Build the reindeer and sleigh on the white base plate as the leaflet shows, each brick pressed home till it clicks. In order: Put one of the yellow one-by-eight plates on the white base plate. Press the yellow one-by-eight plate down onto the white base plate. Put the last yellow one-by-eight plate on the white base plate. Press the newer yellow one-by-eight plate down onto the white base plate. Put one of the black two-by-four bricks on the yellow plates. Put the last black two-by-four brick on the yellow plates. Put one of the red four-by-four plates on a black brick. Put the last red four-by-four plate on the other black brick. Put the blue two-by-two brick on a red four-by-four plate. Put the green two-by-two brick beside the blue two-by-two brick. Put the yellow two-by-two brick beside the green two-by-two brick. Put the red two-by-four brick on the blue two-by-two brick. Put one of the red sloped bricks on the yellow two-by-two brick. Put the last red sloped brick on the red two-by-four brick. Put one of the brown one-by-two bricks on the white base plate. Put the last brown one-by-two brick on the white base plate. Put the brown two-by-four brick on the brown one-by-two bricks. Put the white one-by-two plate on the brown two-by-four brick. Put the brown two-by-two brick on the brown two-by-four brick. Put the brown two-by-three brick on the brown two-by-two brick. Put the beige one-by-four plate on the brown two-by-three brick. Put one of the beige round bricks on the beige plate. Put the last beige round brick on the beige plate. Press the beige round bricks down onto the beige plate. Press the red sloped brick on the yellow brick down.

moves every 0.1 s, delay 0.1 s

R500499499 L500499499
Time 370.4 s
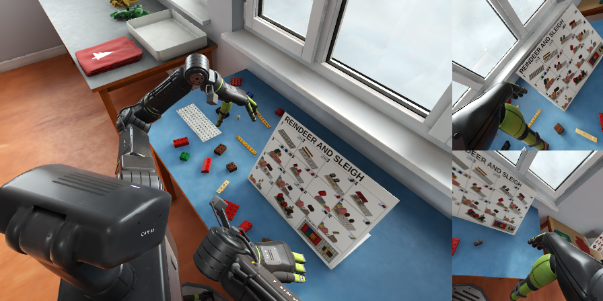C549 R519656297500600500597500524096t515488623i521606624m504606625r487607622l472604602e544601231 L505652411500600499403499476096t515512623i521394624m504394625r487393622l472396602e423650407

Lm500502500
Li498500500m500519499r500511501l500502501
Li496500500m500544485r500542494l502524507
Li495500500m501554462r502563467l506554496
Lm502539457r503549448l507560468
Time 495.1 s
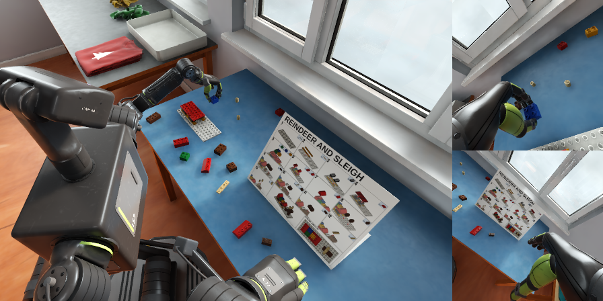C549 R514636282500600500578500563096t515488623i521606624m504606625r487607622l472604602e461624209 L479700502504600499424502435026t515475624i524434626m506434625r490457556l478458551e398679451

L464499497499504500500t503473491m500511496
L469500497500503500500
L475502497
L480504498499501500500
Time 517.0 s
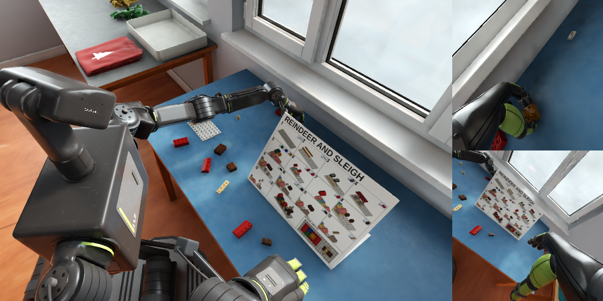C549 R514636282500600500578500563096t515488623i521606624m504606625r487607622l472604602e461624209 L569715468500600500402500482033t515477624i524429625m506430625r490459566l479461560e474665440

Lt500502501i500504501m500499500
L499495500m500499500
L499490500t500499500i499500500m500501500
L499485500t501488497i499504498m500507498r500500499l500500499
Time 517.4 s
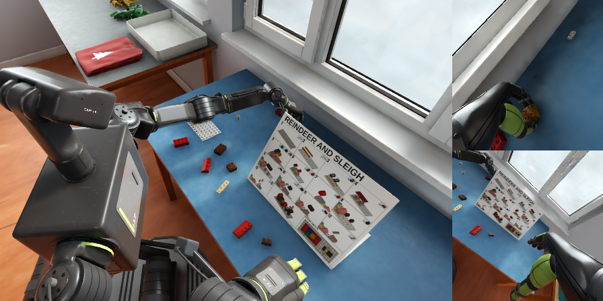C549 R514636282500600500578500563096t515488623i521606624m504606625r487607622l472604602e461624209 L569715468500600500402500482031t514479625i524433626m506432625r490459566l479461560e474665441

L499484500t502478494i499509497m499512496r500500497l500500497
L499483500t503474492i499513496m499514495l501500497
L499485500r500500497
L499490500i498513496m500511496r500500497l501499497
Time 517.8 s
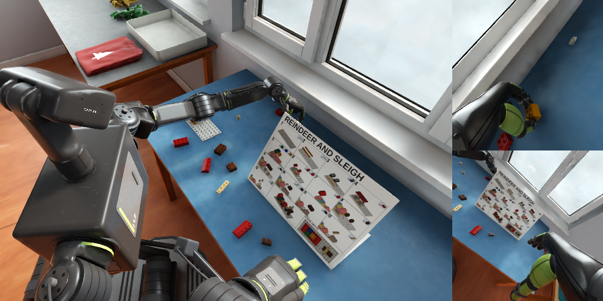C549 R514636282500600500578500563096t515488623i521606624m504606625r487607622l472604602e461624209 L569709468500600500402500482025t515474624i524433625m506436625r490459563l479461557e473663442

hold
Lr500500497l500500498
Lt502477493r500499497l500500498
L498498499
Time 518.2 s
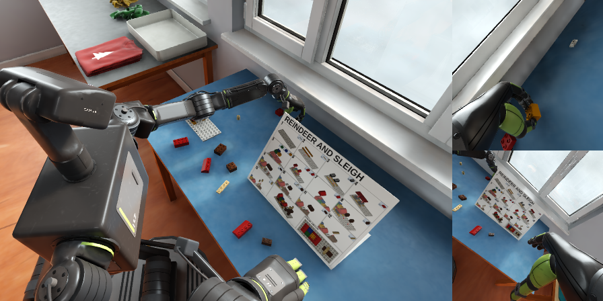C549 R514636282500600500578500563096t515488623i521606624m504606625r487607622l472604602e461624209 L569707468500600500402500482025t515474624i524433625m507435625r490460560l479460554e473663442

L493494500
L485490502501499500500r500499498l500499499
L475490504503498500500
L466493506504497499500
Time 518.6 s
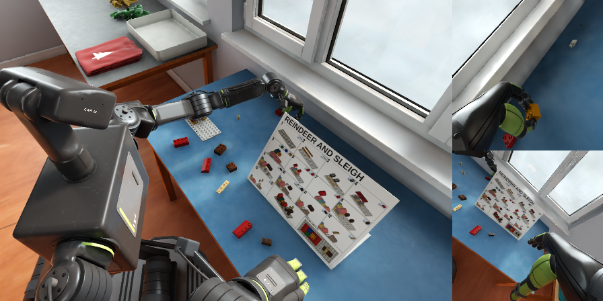C549 R514636282500600500578500563096t515488623i521606624m504606625r487607622l472604602e461624209 L566705468500600501402500481025t515474624i524433625m507435625r490458558l479460552e470664445

L458495507505496499500r499499499l500499499
L452496507505495500500
L450497508506494500500e448494526
L449497508507494500500
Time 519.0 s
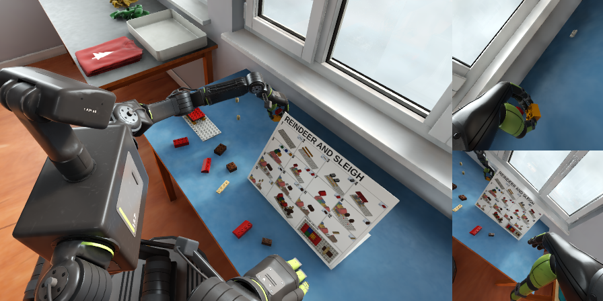C549 R514636282500600500578500563096t515488623i521606624m504606625r487607622l472604602e461624209 L549703472501600509403503475025t515474624i524433625m507435625r490457556l478459551e450668455

L449497508507494500500
L450497507507494500500
L454497507507494501500e458453518
L457497506506495501500e470430515
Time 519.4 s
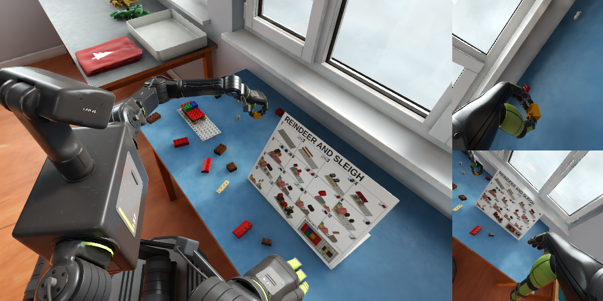C549 R514636282500600500578500563096t515488623i521606624m504606625r487607622l472604602e461624209 L527702476501598520406507467025t515474624i524433625m507435625r490457556l478458551e427658465

Re499497500 L460498505506495501500e484409509
L460498504506495501500e496410499
L457499506506494501500
L453497508506494501500
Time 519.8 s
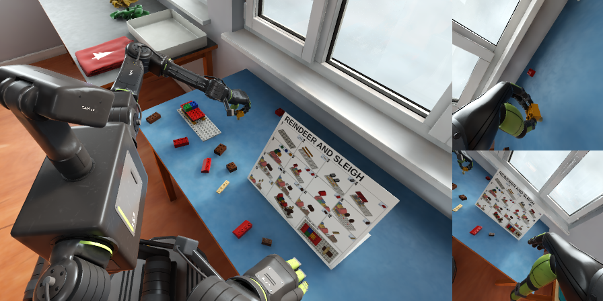C549 R514636282500600500578500563096t515488623i521606624m504606625r487607622l472604602e461623209 L509701479498595530409510461025t515474624i524433625m507435625r490457556l478458551e419624469

L450497509506493502500
L449497509507493502500
L451498509507494501500
L454498508506494501500
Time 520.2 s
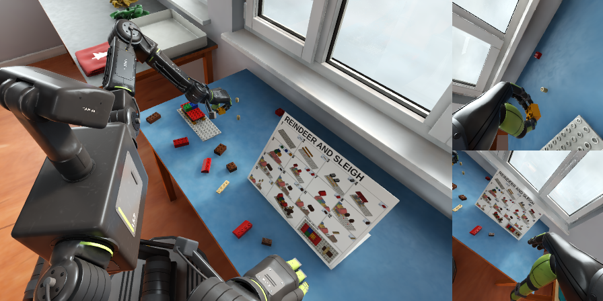C549 R514636282500600500578500563096t515488623i521606624m504606625r487607622l472604602e461623209 L488700483493592539412513453025t515474624i524433625m507435625r490457556l478458551e415605464

L458498507506495502500
L463499506505496502500e494486492
L469501506504496502500
L474502505503497502500
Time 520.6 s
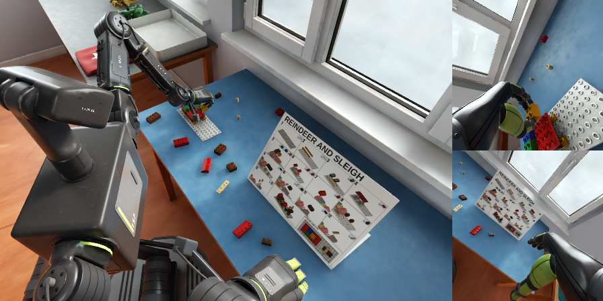C549 R514636282500600500578500563096t515488623i521606624m504606625r487607622l472604602e461623209 L469699487489588546416517449025t515474624i524433625m507435625r490457556l478458551e409598460

L480504503502498501500
L487506503
L495508501
L499505500
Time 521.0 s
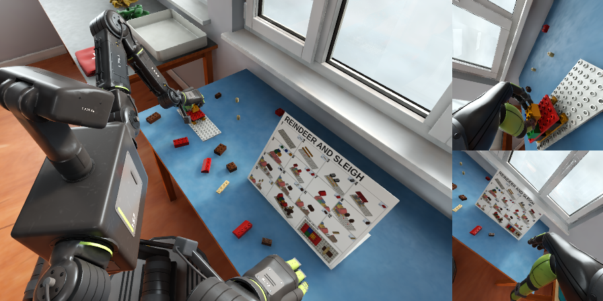C549 R514636282500600500578500563096t515488623i521606624m504606625r487607622l472604602e461623209 L460701489487586549417517447025t515474624i524433625m507435625r490457556l478458551e408597459

hold
hold
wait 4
L501499499
hold
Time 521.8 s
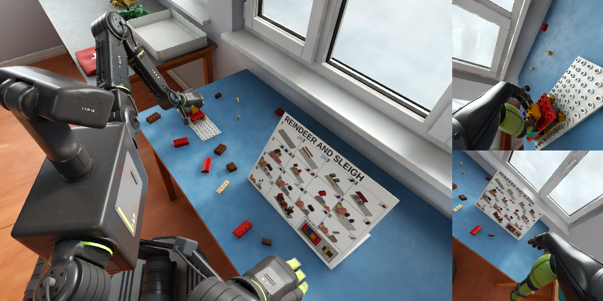C549 R514636282500600500578500563096t515488623i521606624m504606625r487607622l472604602e461623209 L459702489486586549417517447025t515474624i524433625m507435625r490457556l478458551e408598460

hold
L500500500
L500501503501500501500
L499501505502499501500
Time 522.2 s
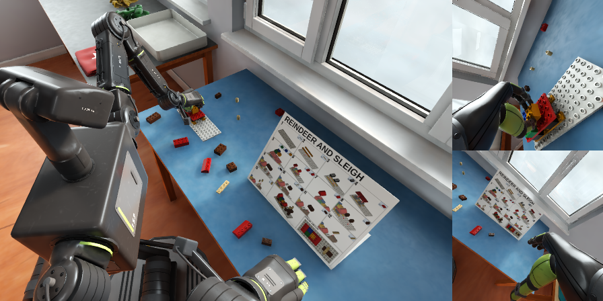C549 R514636282500600500578500563096t515488623i521606624m504606625r487607622l472604602e461623209 L459703489486586549417517447025t515474624i524433625m507435625r490457556l478458551e408598460

L499501503
L500502501
L500502500
L500503499
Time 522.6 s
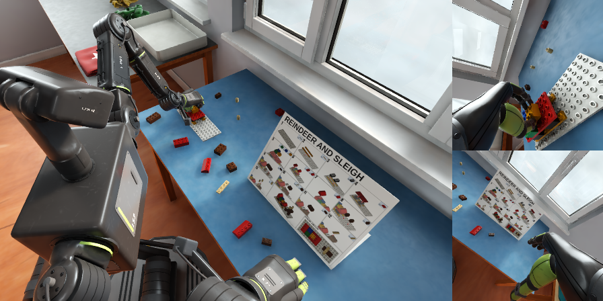C549 R514636282500600500578500563096t515488623i521606624m504606625r487607622l472604602e461623209 L459704490485585550417517446025t515474624i524433625m507435625r490457556l478458551e408600461

L501504499
L501504499500500501500
L501507499
L501509499
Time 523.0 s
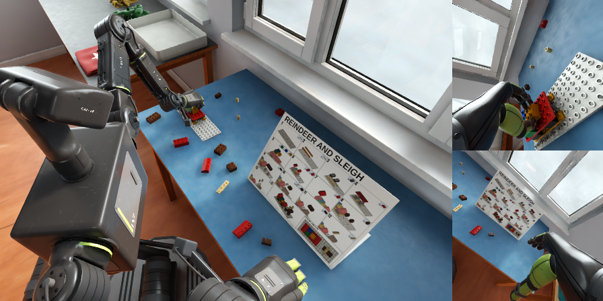C549 R514636282500600500578500563096t515488623i521606624m504606625r487607622l472604602e461623209 L459705490484585551418517446025t514474624i524434625m506435625r490457556l478458551e409601461

L500509499t505477493i497514496m499512495
L501509498
hold
L500509499
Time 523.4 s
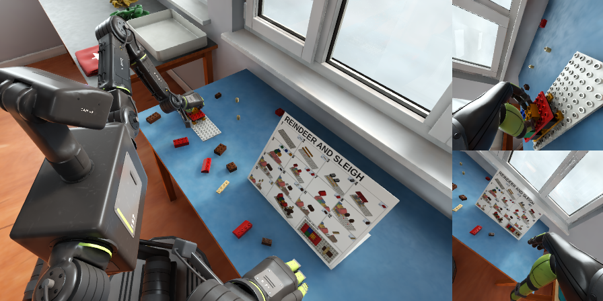C549 R514636282500600500578500563096t515488623i521606624m504606625r487607622l472604602e461623209 L459705490485584552418518446025t513474624i523434625m505435625r490457556l478458551e409603462

hold
Lt504476493i500512497m501511496
L500508499
L500504500
L500500500t503482495i499509497m500509497
L500500500t500494499i499503499m500503499
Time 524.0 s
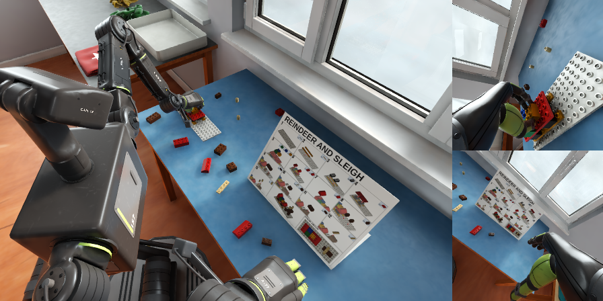C549 R514636282500600500578500563096t515488623i521606624m504606625r487607622l472604602e461623209 L459705490484585551418518446025t514474624i524433625m506435625r490457556l478458551e409602462

Lt499501500i499499500m499499500
Lt499503500i500497500m499497500
L500500500t499504500i500496500m500495500
Lt500503500m500496500
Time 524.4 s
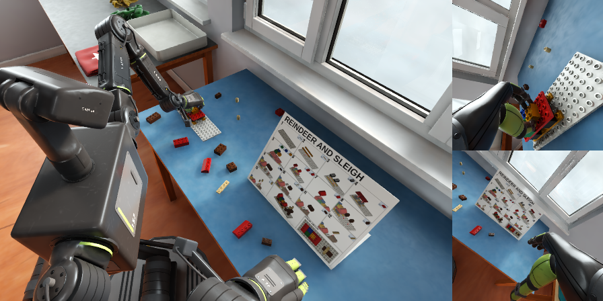C549 R514636282500600500578500563096t515488623i521606624m504606625r487607622l472604602e461623209 L459705490484585550417517446029t513477624i524431625m505433625r490457556l478458551e409601462

Lt500501500m500497500
Lt501500500i500499500m500498500r500502503l500500503
L500498500t502500500m501498500r500502506l500501503
L501492499r500502506l501502506
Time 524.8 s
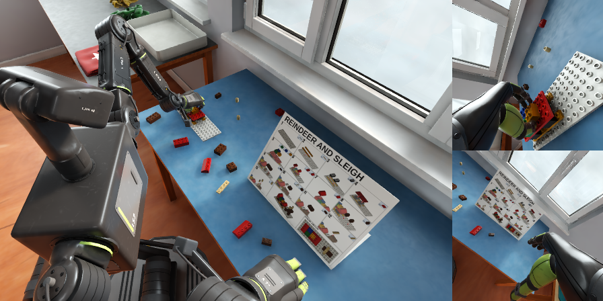C549 R514636282500600500578500563096t515488623i521606624m504606625r487607622l472604602e461623209 L459705490484585550417517446035t513478624i524428625m505429625r490459558l478459553e409601462

L500485498r500500502l501501503
L497481491499501499500r500500502l500500503
L495481482496502499500t500507501i500493500m500493501r500500502l500500502
L492487475493504498500t500519501i500482500m500481501e491477484
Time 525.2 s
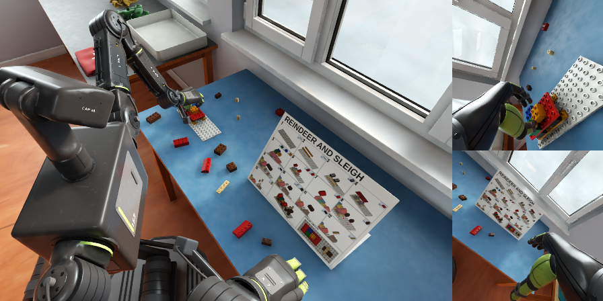C549 R514636282500600500578500563096t515488623i521606624m504606625r487607622l472604602e461623209 L458699488486586549417517447036t515479624i524428625m506428625r490460563l478460557e407596459

L491494472490506498500t500519500i500482500m500481500r500500502
L491499472488507498500r500500502l501500501
L491501474488506498500
L491503475488506498500l500501501
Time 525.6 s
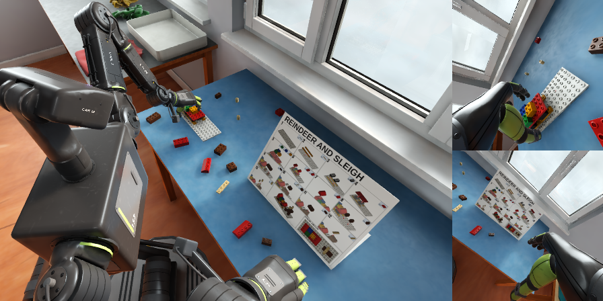C549 R514636282500600500578500563096t515488623i521606624m504606625r487607622l472604602e461624209 L455697476492593537413512452074t515498624i524409626m506408625r490460565l479460559e402589452

L492503476488506498500i500499500
L492503476487507498500
L492503475487507499500
L492503475488506499500l501500500
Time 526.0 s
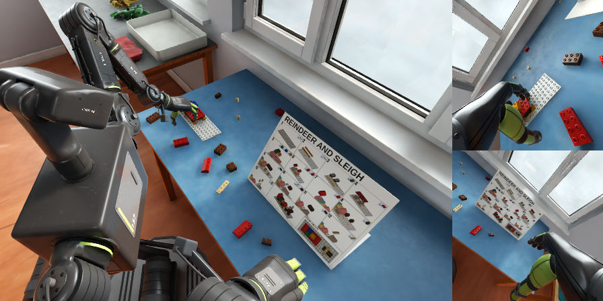C549 R514636282500600500578500563096t515488623i521606624m504606625r487607622l472604602e461624209 L451699464498598520409506459076t515499624i524408626m506408625r490460566l478461560e393587448

L492505475488506499500
L493506476489506500500
L494507478491505500500
L496509485495503500500
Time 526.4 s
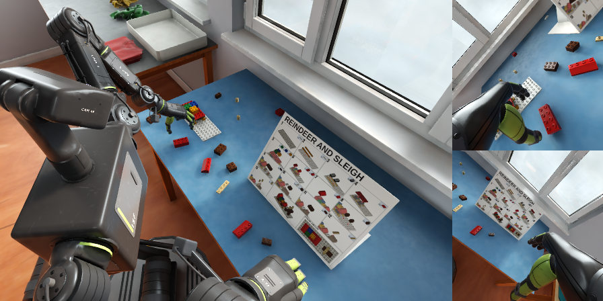C549 R514636282500600500578500563096t515488623i521606624m504606625r487607622l472604602e461624209 L448702453500600503406501467076t515499624i524408626m506408625r490460566l479461560e385590445

R501500500 L498510491498501500500e501508507
L499506496
L500502499
L501500500
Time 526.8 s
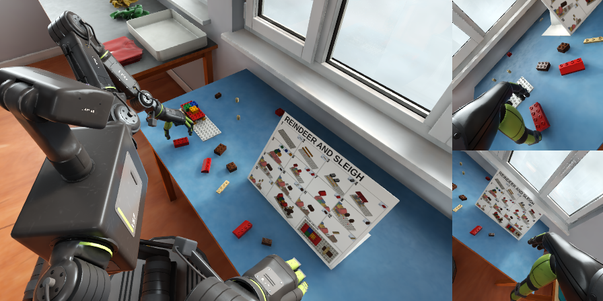C549 R514636282500600500578500563096t515488623i521606624m504606625r487607622l472604602e461623209 L447705449500600500405500469076t515499624i524408626m506408625r490460566l479461560e383593447

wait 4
L501500501
hold
hold
hold
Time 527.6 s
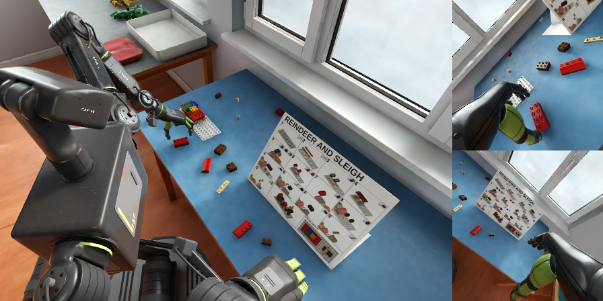C549 R514636282500600500578500563096t515488623i521606624m504606625r487607622l472604602e461624209 L447705450500600500405500469076t515499624i524408626m506408625r490460566l479461560e384593447

L501506500
L501513501
L501516502
L500516502
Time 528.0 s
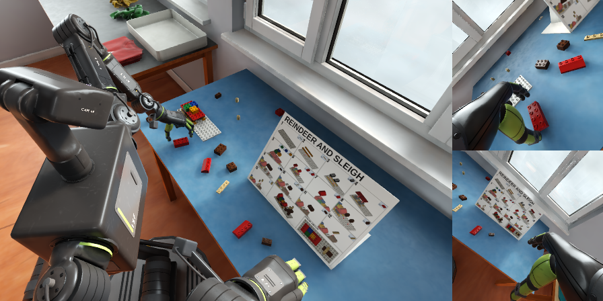C549 R514636282500600500578500563096t515488623i521606624m504606625r487607622l472604602e461624209 L447709450500600500405500469076t515499624i524408626m506408625r490460566l479461560e384596449

L500513500500501500500
L501510500t500493500i500504500m500505500
L501505500
L500502500t500494500i500505500m500505500
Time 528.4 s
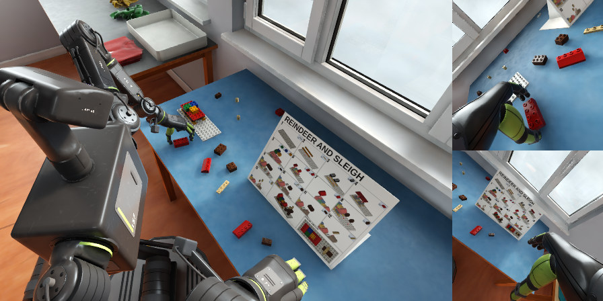C549 R514636282500600500578500563096t515488623i521606624m504606625r487607622l472604602e461624209 L447715450500600500405500469070t515495624i524410625m506410625r490460566l479461560e385602453

L500501500t500494500i500505500m500505500
Lt500495500i500505500m500505500
L501500500t500499500i500505500m500505500
Lt501493500i500502500m500503500
L501496500t501479498i499508500m500508499r500500498l500500498
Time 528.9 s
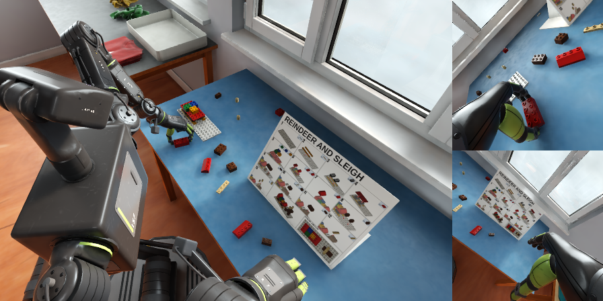C549 R514636282500600500578500563096t515488623i521606624m504606625r487607622l472604602e461624209 L447715450500600500405500469061t515491624i524415625m506415625r490460566l479461560e385603454

L501491500t502466494i499514499m500514497r500500497
L500487499t502464492i499517498m499516496l501500497
L500485499t503464492i499519498m499518496r500500497
L501484499r500500497l501499497
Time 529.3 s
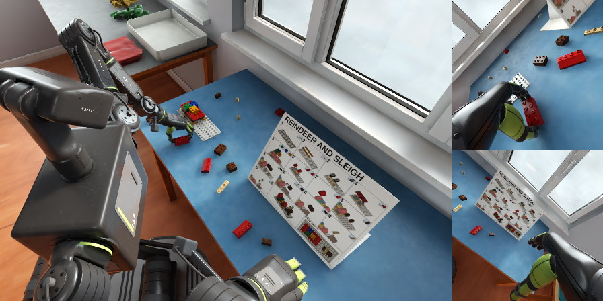C549 R514636282500600500578500563096t515488623i521606624m504606625r487607622l472604602e461624209 L447712450500600500405500469058t515488624i524416626m506416625r490460563l479461557e384600452

L501485500
L500491500r500500497l500500498
Ll500500498
Lr500499497l500500498
